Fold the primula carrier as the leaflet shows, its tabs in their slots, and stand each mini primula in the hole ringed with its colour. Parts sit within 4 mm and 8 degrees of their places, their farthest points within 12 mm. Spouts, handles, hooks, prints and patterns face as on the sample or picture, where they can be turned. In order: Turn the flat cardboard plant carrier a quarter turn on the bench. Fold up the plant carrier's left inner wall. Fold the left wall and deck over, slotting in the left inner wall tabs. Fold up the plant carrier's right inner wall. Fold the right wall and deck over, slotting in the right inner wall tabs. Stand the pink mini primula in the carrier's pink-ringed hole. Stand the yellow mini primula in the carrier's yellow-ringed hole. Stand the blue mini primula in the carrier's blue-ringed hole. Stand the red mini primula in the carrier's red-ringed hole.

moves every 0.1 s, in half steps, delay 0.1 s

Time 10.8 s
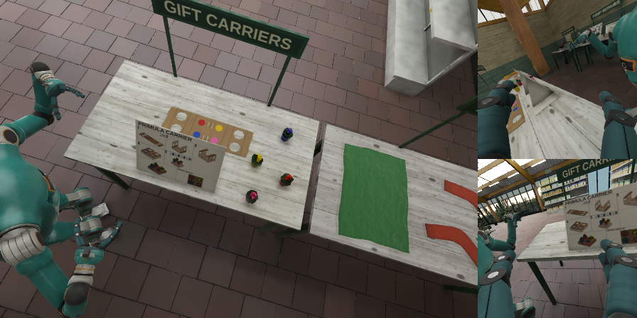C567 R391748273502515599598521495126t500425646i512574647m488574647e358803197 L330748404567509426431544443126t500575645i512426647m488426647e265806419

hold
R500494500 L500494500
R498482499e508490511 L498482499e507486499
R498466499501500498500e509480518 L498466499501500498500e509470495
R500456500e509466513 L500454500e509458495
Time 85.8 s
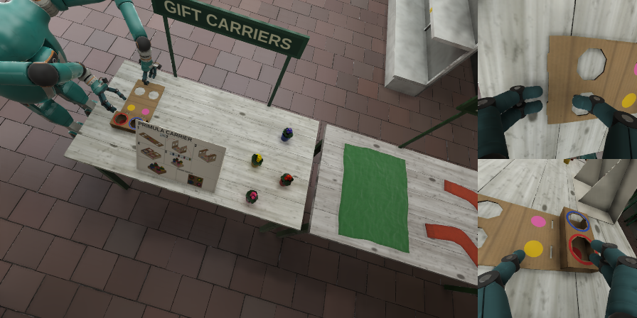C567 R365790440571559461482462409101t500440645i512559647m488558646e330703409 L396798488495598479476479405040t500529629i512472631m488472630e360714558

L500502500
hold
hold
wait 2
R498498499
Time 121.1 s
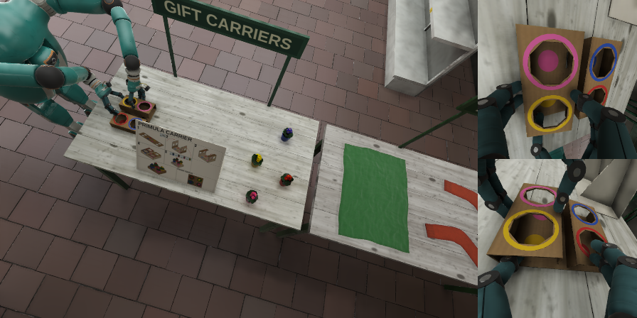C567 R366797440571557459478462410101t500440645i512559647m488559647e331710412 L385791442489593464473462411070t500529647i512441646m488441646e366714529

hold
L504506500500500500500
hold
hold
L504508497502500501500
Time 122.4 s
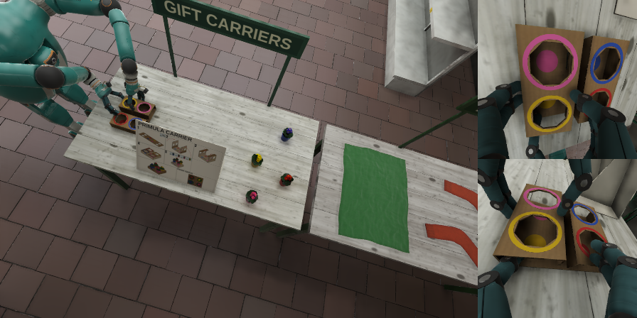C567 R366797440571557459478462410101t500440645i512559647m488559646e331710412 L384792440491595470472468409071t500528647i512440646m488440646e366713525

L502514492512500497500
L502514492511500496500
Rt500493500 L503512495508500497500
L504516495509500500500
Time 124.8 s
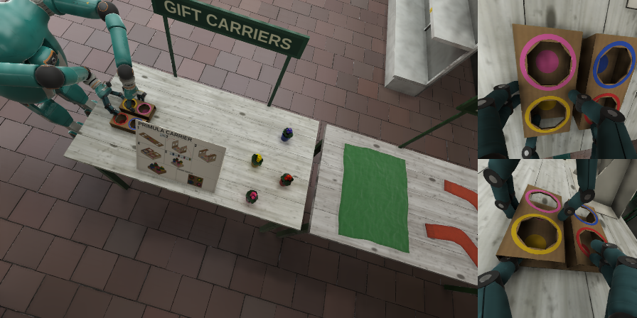C567 R366797440571557459478462410101t500440645i512559647m488559647e331710412 L384794438495598483471482406071t500525645i512437645m488437645e365712515

hold
L504514500
L505508503492500503500
L505502504484500506500
L506496505481500507500
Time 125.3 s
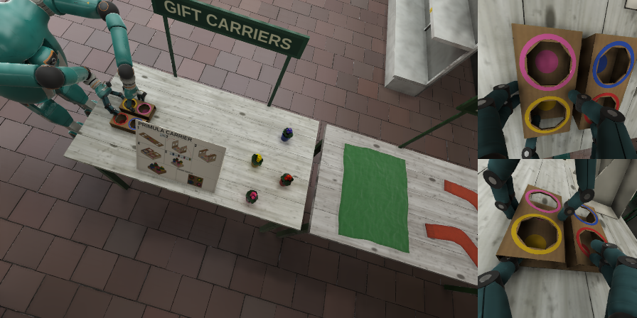C567 R366797440571557459478462410101t500440645i512559647m488559647e331710412 L384794438493597477471476407071t500525646i512437645m488437645e365713519

L505496504482500505500
L504500502488500503500
hold
hold
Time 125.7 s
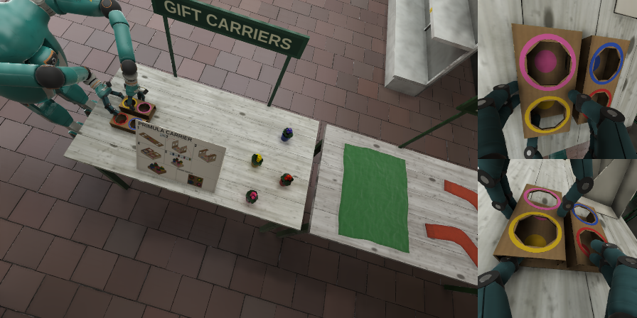C567 R366797440571557459478462410101t500440645i512559647m488559647e331710412 L384792439491595470472468409071t500525646i512437645m488437645e366714524

L503508495503500499500
L502510492508500497500
L502510490510500498500
L502510492508500497500
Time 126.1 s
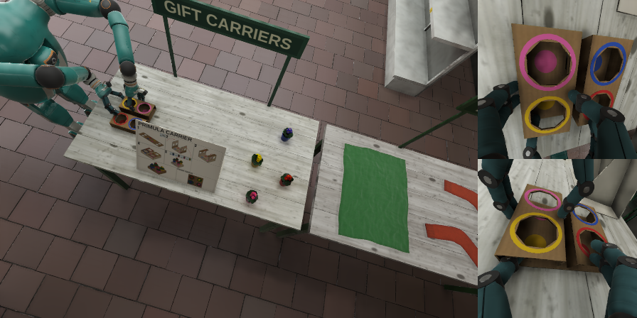C567 R366797440571557459478462410101t500440645i512559647m488559647e331710412 L384793438492597475471474408071t500525646i512437645m488437645e365713520

L502512492508500497500
L503512493507500499500
L503514495505500498500
L504516497505500498500t500501500
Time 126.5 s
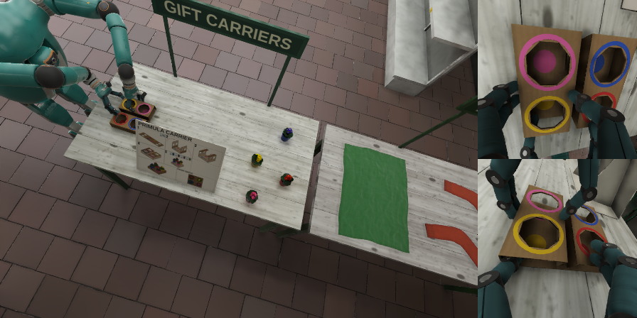C567 R366797440571557459478462410101t500440645i512559647m488559647e331710412 L384793437493598479471478407072t500525645i512436645m488436645e365713517

L504516497
L504516497
Lt500496500
Lt500492499
Lt500488498
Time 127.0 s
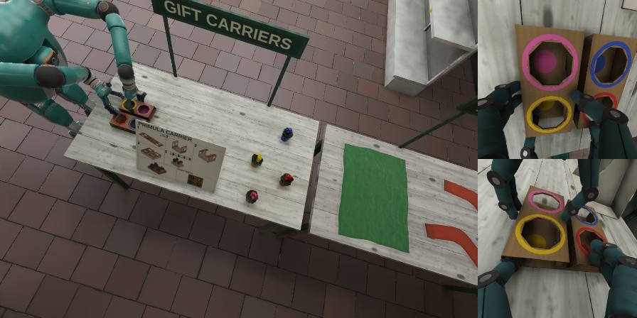C567 R366797440571557458478462410101t500440646i512559647m488559647e331710412 L384793437494598480471479407073t500528645i512438646m488438646e365713516

hold
Rm500488502
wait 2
L503514499500500500500
Rt500492498 L504510502497500501500e502498505
L505508504496500503500
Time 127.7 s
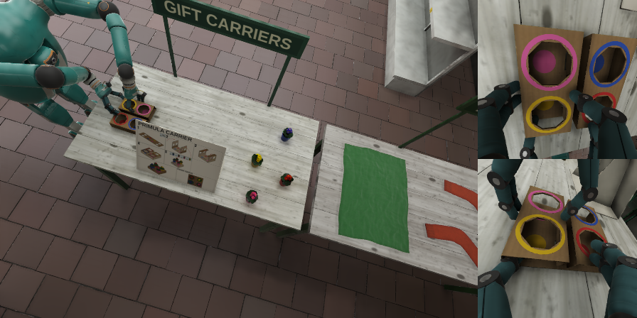C567 R366797440571557458478462410101t500440646i512559647m488559647e331710412 L384793437493597478471477407072t500528646i512438645m488438646e365712517

L505504504495500502500
hold
hold
hold
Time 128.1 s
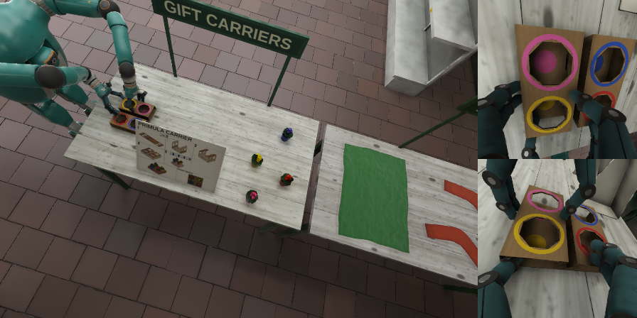C567 R366797440571557458478462410101t500440645i512559647m488559647e331710412 L384793438493597476471475408072t500528646i512439645m488439646e365712519

Rm500489501
hold
Rt500493499 L504506502
L505506504
L505506504
L505506504
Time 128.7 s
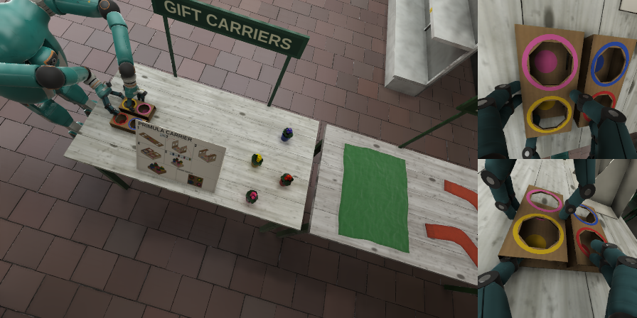C567 R366797440571557458478462410101t500440645i512559647m488559646e331710412 L384793438493597476471475408072t500528646i512439646m488439646e366712519

L504506502
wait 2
L503508499
Rm500489502 L503510499
L504512500
L504512500
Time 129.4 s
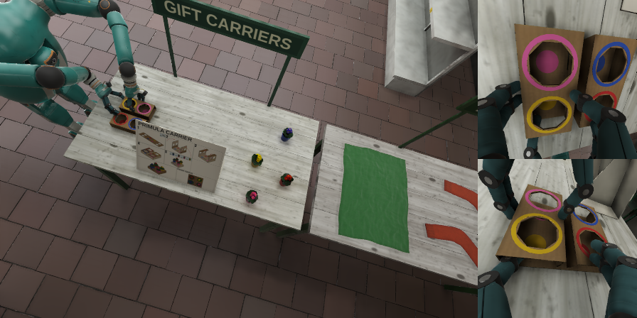C567 R366797440571557458478462410101t500440645i512559647m488559646e331710412 L384793439493597476471475408071t500528646i512440646m488440646e366712520

L504514500
L504516500
L504518500
Rt500493500
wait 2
Rt500493499
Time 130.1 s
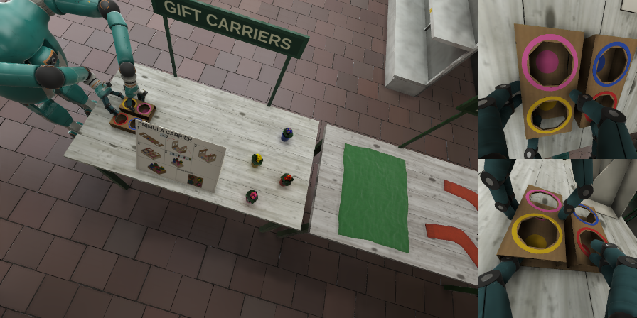C567 R366797441571557459478462410101t500441646i512559647m488559647e331710412 L384794439493597476471475408071t500528646i512440646m488440646e366713520

hold
Rt500492498
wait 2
Rt500492498 L504514500
L504508500
L504504502
Rt500492498
Rm500488501
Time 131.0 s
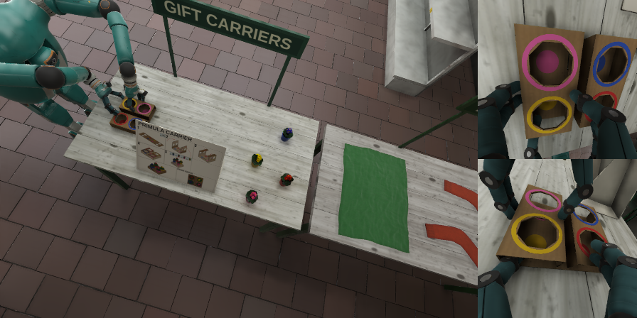C567 R366797441571557459478462410101t500441646i512559647m488559647e331710412 L384794439492597476471475408071t500528646i512440646m488440646e366713520

hold
L503508499
L503512499
L504514500
Rm500489502 L504514500
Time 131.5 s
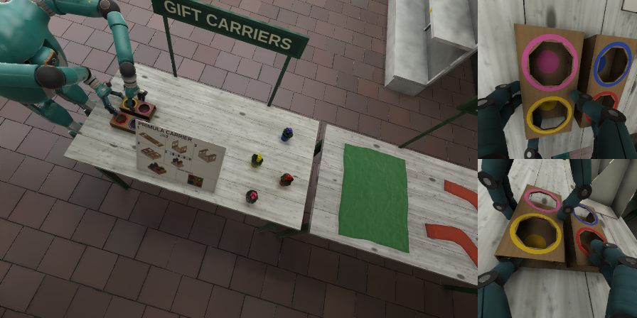C567 R366797440571557458478462410102t500440645i512559647m488558646e331710412 L384794439493597476471475408071t500528646i512440646m488440646e366713520

Rt500493499 L504514500
L503516499
hold
Rt500493499
L504514502
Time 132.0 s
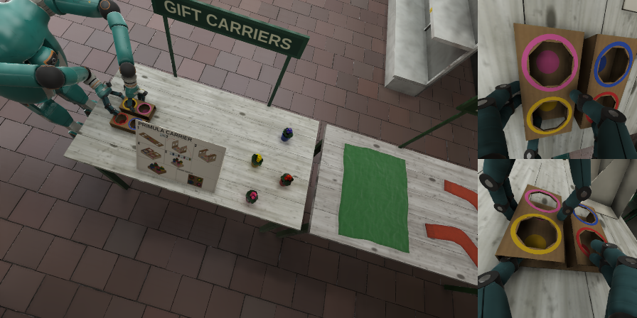C567 R366797440571557458478462410101t500440645i512559647m488559647e331710412 L384794439493597476471475408071t500528646i512440646m488440646e366713520

Rt500493499
hold
L504508502
L504502502
L503496499
L503494499
L503494499497500501500
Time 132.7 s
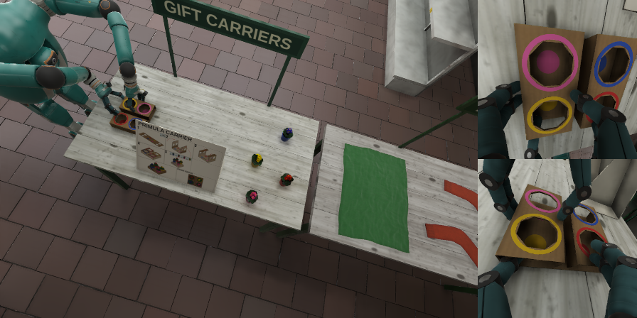C567 R366797440571557459478462410101t500440645i512559647m488559647e331710412 L384794439492597476471475408071t500528646i512440646m488440646e366713520

L503494499
Lt500497498
Lt500494497
Lt500491496
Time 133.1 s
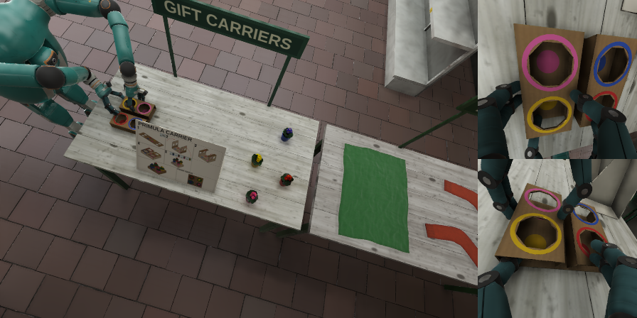C567 R366797440571557459478462410100t500441645i512559647m488558647e331710412 L385793439493597475471474408065t500525645i512443646m488443647e366712521

L500500500t500497500
L500500500t500502501
L500500500t500504502
Rm500490501
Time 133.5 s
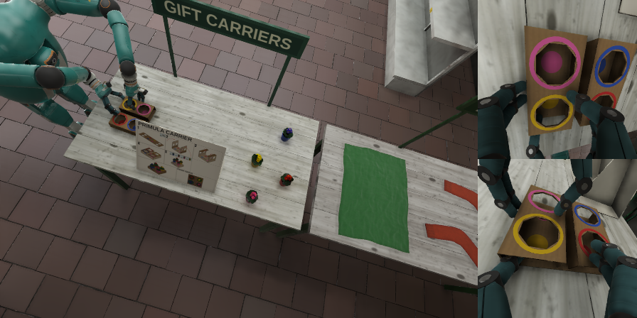C567 R366797440571558459478463410101t500440645i512559647m488559647e331710412 L385792439492597475471474408060t500523645i512446647m488445647e366712521

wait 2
R497514501t500494500 Lt500514500i500504500
R497506501 Lt500506499i500511500m500511500
R492498503 L501500503t500493496i500518500m500518500
R484490506 L502494505t500486496i500519500m500519500
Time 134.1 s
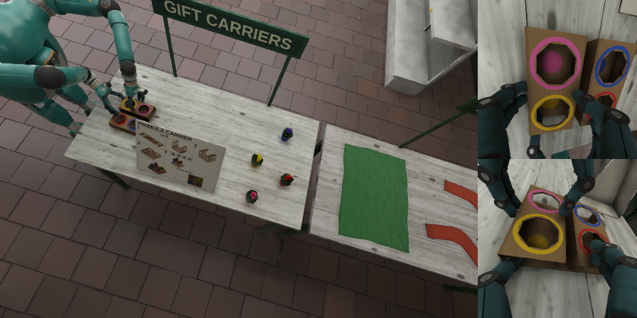C567 R366797440570558459479463410102t500438646i512559647m488556647e331709411 L385792439492597475471474408065t500532645i512451647m488449647e366712521

R470476508m500494501 L503474508t500490494i500515499m500516499
R459462507t500503500m500501500 L502456514t500522503i500495500m500496500
R461442488t500505500m500507499 L507444532
R471428464m500508499 L512440554501500498500
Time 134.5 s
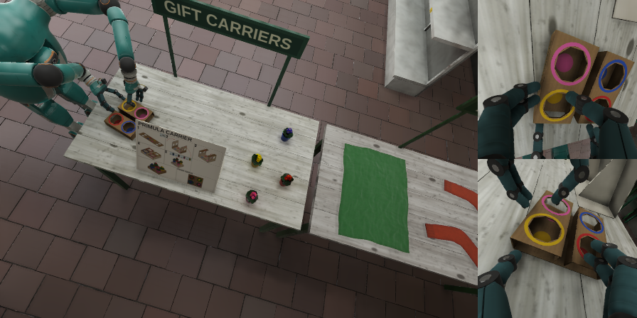C567 R359790441570559460480462410101t500437645i512559647m488551648e330702410 L386785442492597475471474408053t500532644i512462647m488462647e365707526

R478436439m500506499e477432441 L507436565502498492500
R479450417504502502500e469438421 L497434567503498484500t500502500
R483444419509504504500m500502500 L489428566502496477500
R485430429515504505500 L482428562503496475500e468436569
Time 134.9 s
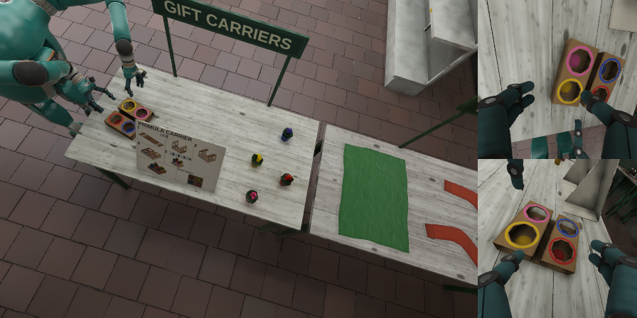C567 R354777429570560460480463409101t500440645i512559647m488558647e326691399 L387771454500597476470477407072t500545646i512456647m488456647e363698538

R490418438519506507500 L481424559504496473500e461436564
R492416443521506508500 L481428559504496473500e460448561
R493414444523506508500 L483428560504496473500
R492414443523506508500 L482430562505496471500
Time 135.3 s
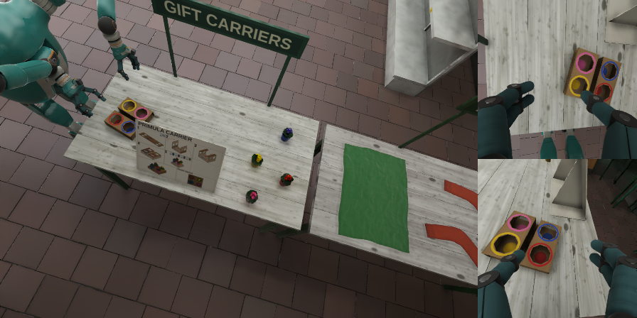C567 R351757413565569467477477405102t500440645i512559647m488559647e300672369 L384753470524595478469486406072t500545646i512456647m488456647e352683557

R492412443522508506500 L481426559503496470500
R492414441522508506500 L481426559504496473500
R495418445521506508500e391500446 L484432557503496475500
R494426451519504507500 L487440551502498477500
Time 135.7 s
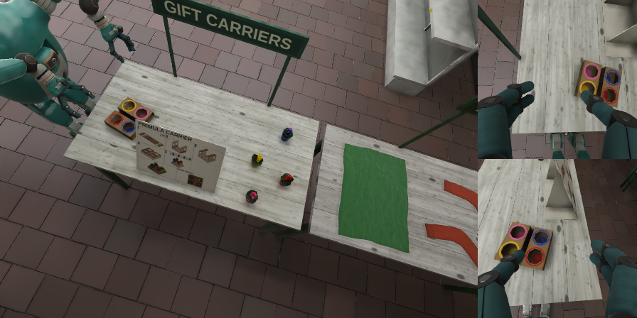C567 R349738401559577477473492404102t500440645i512559647m488559647e273670353 L380736484545587481470495405072t500545646i512456647m488456647e342678571

R496444463514504504500 L488456539504498482500
R497464474509504504500 L493470523503498488500
R500484487 L499486511
R502496496
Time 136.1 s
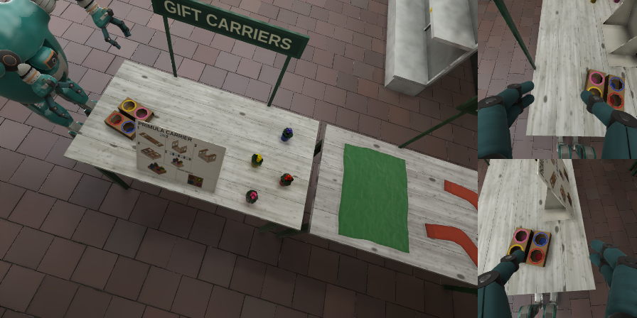C567 R348727393556581483471500404102t500440645i512559647m488559647e264672349 L379727491556581483471500404072t500545646i512456647m488456647e337678576

hold
hold
hold
hold
L498500499
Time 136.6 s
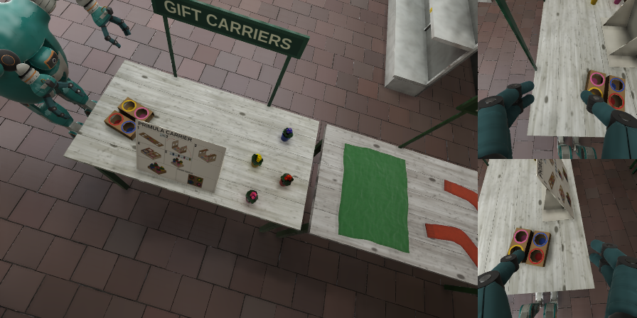C567 R348727393556581483471500404102t500440645i512559647m488559647e264672349 L379727491556581483471500404072t500545646i512456647m488456647e337678576

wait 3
Lt500502500i500498500m500498500
Lt500509502i500491501m500491501
Lt500516503i500485502m500482502
Lt500524500i500476500m500475499
Lt500519499i500482499m500483499
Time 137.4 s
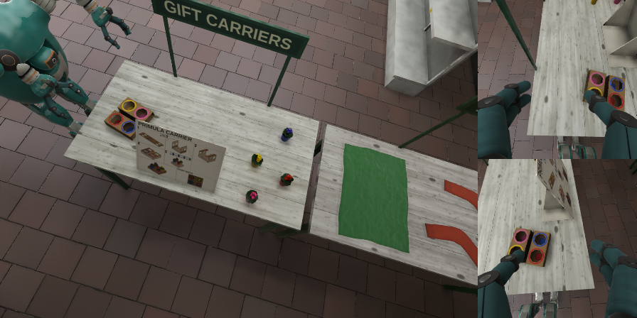C567 R348727393556581483470500404102t500440645i512559647m488559647e264672349 L379727491556581483471500404097t500558648i512445649m488442649e337677576

Lt500511498i500486498m500488498
Lt500507498
Li500496499
Lt500502500
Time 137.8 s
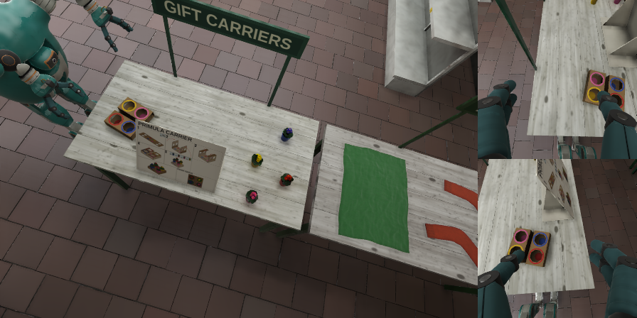C567 R348727393556581483470500404102t500440645i512559647m488559647e264672349 L379727491556581483471500404126t500573646i512427647m488427647e337677576

Rt500499500i500501500m500501500
Rt500495501i500505501m500504501 Lt500499500
Rt500494502i500510501m500510501
Rt500490501i500509501m500510501
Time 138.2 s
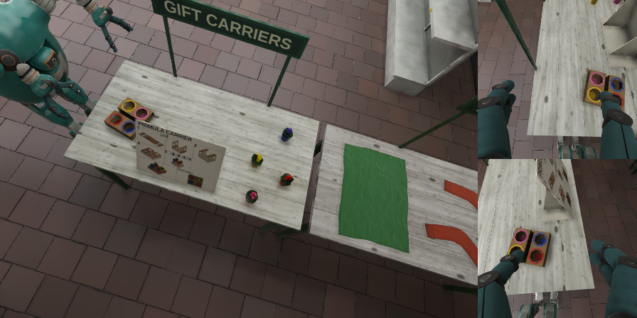C567 R348727393556581483470500404108t500437646i512563647m488562647e264672349 L379727491556581483471500404126t500575646i512426647m488426647e337677576

Rt500490499i500509499m500510499
hold
Rt500496499
hold
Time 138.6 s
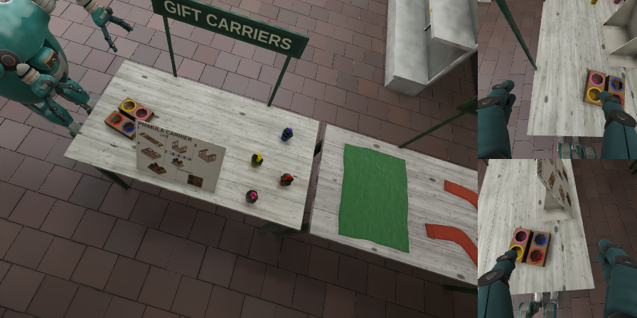C567 R348727393556581483470500404126t500426646i512573647m488573647e264672349 L379727491556581483471500404126t500575645i512426647m488426647e337677576

Ri500501500
hold
B500497502
B499493504
B499490506
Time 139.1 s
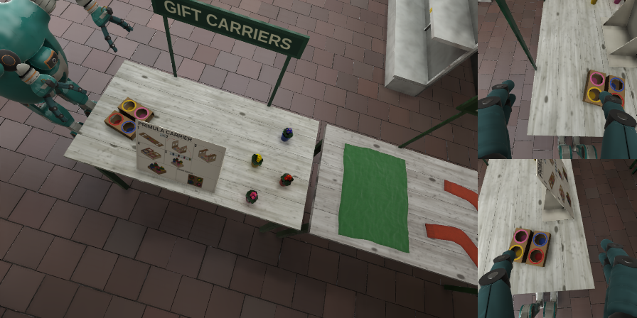C567 R348727393556581483471500404126t500425645i512574646m488574647e264672348 L379727491556581483471500404126t500575645i512426647m488426647e337677576

B498487507
B498485509
B498482511
B498479513
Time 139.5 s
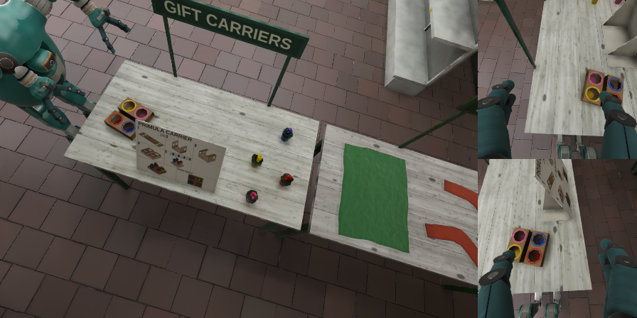C567 R348727390556581484473500404126t500425645i512574646m488574647e265672342 L375727489556581484473500404126t500575645i512426647m488426647e331677571

B497476514
B497473516
B497471517
B497469518
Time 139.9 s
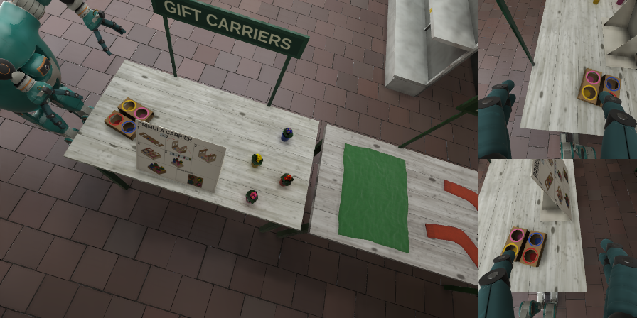C567 R347727384557581487478500403126t500425645i512574646m488574647e267672332 L370727484557581487478500402126t500575645i512426647m488426647e321677564

B497468519
L500500500 B496466520
B496464521
B496463522
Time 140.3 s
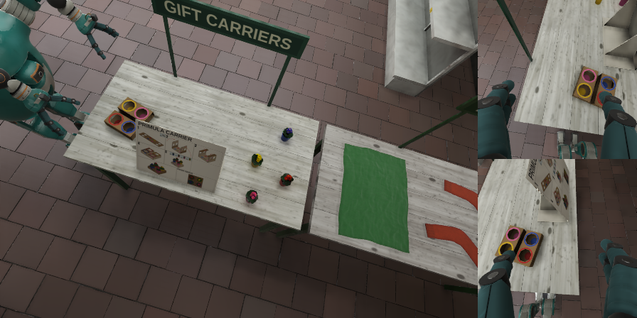C567 R347727376558581490484500401126t500425645i512574646m488574647e270672319 L364727477557581491484500401126t500575645i512426647m488426647e310678554

B496462523
B496462523
B496462523
B496461523
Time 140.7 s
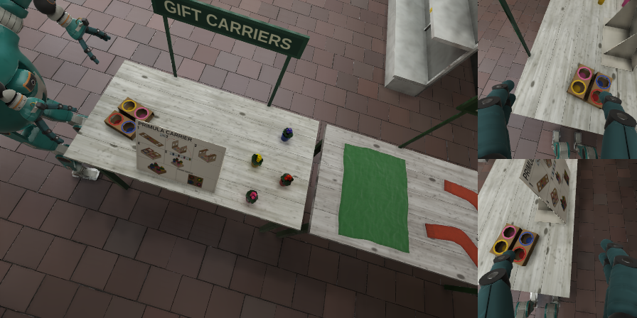C567 R347727367558581494491500400126t500425645i512574646m488574647e275672305 L357727469558581495491500400126t500575645i512426647m488426647e298678542

B496462523
B496462522
B496463522
B497464521
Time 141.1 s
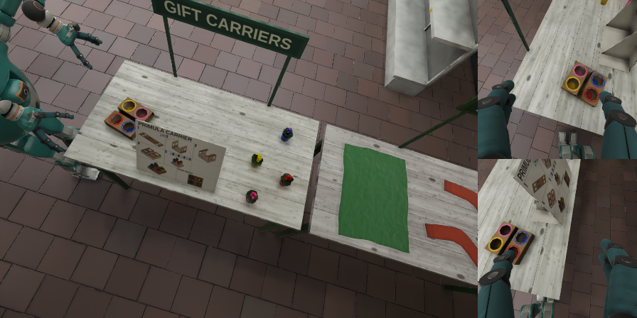C567 R348727358559581498498500400126t500425645i512574646m488574647e280672291 L351727460558581499498500400126t500575645i512426647m488426647e287678529

B497466520
B497467520
B496468519
B496471518
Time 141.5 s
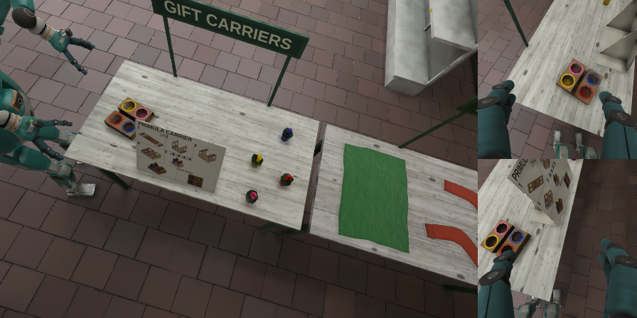C567 R350727350558581502504500400126t500425645i512574646m488574647e286672279 L346727453558581502504500400126t500575645i512426647m488426647e278678517

B497473516
B498475515
B498478513
B498481511
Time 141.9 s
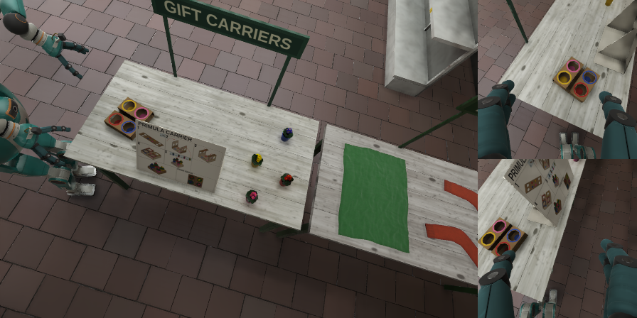C567 R351727345558581505508500400126t500425645i512574646m488574647e290672272 L343727447558581505508500400126t500575645i512426647m488426647e273677510

B498484510
B498486508
B498489506
B499493504
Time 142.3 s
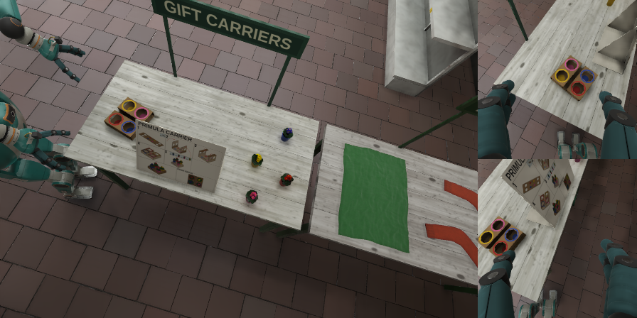C567 R352727341558581507512500401126t500425645i512574646m488574647e294672265 L340727442558581507512500401126t500575645i512426647m488426647e268677503

B500496503
hold
B500497502
B500493505
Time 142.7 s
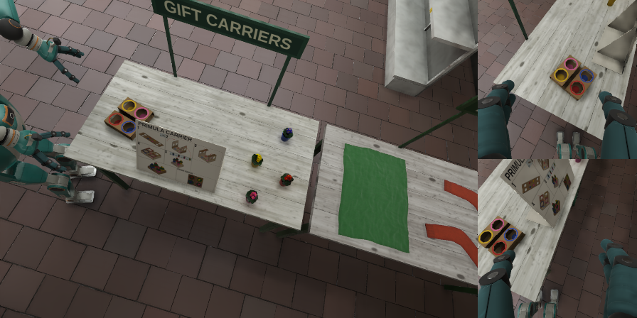C567 R353727340558581507512500401126t500425645i512574646m488574647e295672264 L340727442558581507513500401126t500575645i512426647m488426647e267677501

B500489509
B500485512
B500481515
B500477518
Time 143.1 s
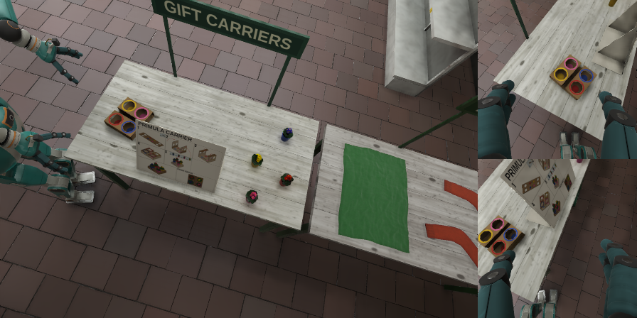C567 R354727338558581509515500401126t500425645i512574646m488574647e299672261 L339727440558581509515500401126t500575645i512426647m488426647e264678496

B500474520
B500471522
B500469524
B501467526
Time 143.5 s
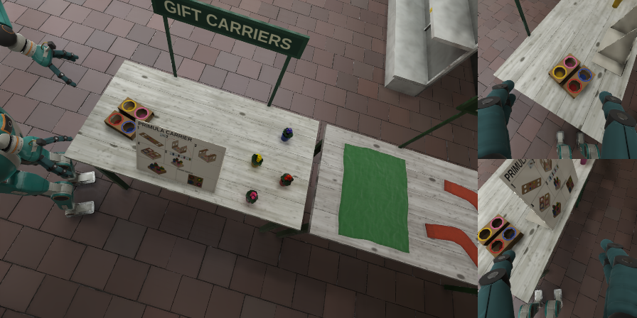C567 R358727335557581512521500402126t500425645i512574646m488574647e306672255 L336727435557581512521500402126t500575645i512426647m488426647e259678489

B501465528
B501464529
R501500498 B500463529
B500463529
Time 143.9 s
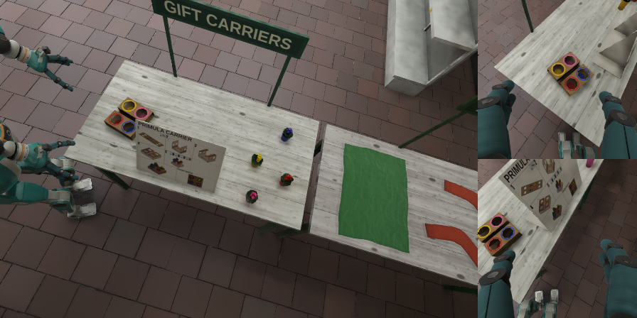C567 R364727330556581518530500405126t500425645i512574646m488574647e322672244 L333727428556581518530500405126t500575645i512426647m488426647e250678472

B501463529
B501463529
B501464528
B500466527
